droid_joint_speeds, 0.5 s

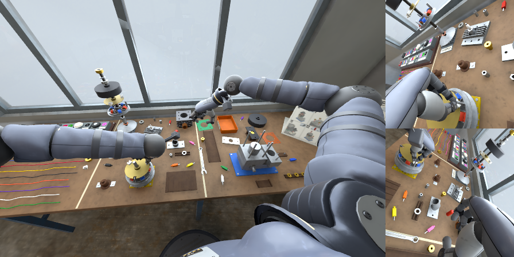R joints 100 67 -104 105 107 -50 -25, 518 -260 973, 1 0 -100, 56 83 0, 20, tips 17 22 106, 17 72 108, 6 43 74, -10 40 66, -21 39 60. L joints 98 9 -116 106 60 -90 119, 487 28 886, -2 16 -99, -94 -33 -3, 0, tips 13 -39 124, 17 -51 126, 6 -43 69, -10 -40 61, -21 -40 56. Torso joints 676. Base. Head -24 45. Camera 122 -34 1390, 65 -29 -71, -41 -91 0

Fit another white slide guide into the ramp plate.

[0.01, 0.01, 0.00, 0.02, -0.01, 0.00, 0.01, 0.79, 0.000, 0.000, 0.000, 0.000, 0.000, 0.000, 0.000, 0.000, 0.000, 0.000, 0.000, 0.000, 0.000, 0.000, 0.000, 0.10, 0.05, 0.09, 0.08, 0.09, -0.07, -0.04, 1.00, 0.000, 0.000, 0.000, 0.000, 0.000, 0.000, 0.000, 0.000, -0.004, 0.000, -0.002, -0.001, -0.001, -0.002, -0.003, 0.000, 0.000, 0.000, 0.000, 0.00, 0.00]
